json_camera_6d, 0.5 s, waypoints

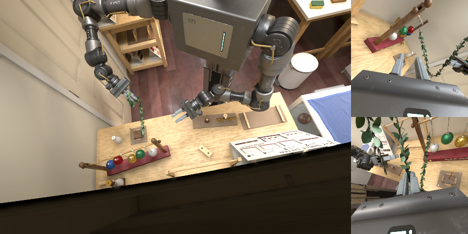R -231 -99 928, 71 66 26, -70 70 12, 7. L -1 8 960, -83 55 9, -54 -75 -37, 30. Base. Camera 1104, -14 -37 -92
{"right": {"position": [-0.231, -0.099, 0.928], "rotation": [0.104, 0.269, -0.958, -0.700, 0.704, 0.122], "gripper": 0.007}, "left": {"position": [-0.001, 0.008, 0.960], "rotation": [0.134, 0.359, -0.924, -0.544, -0.752, -0.372], "gripper": 0.030}, "base": [0.000, 0.000, 0.000]}

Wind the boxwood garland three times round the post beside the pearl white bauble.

{"right": {"position": [-0.218, -0.072, 0.905], "rotation": [0.162, 0.363, -0.918, -0.684, 0.711, 0.161], "gripper": 0.004}, "left": {"position": [-0.001, 0.007, 0.960], "rotation": [0.134, 0.359, -0.924, -0.544, -0.752, -0.372], "gripper": 0.030}, "base": [0.000, 0.000, 0.000]}
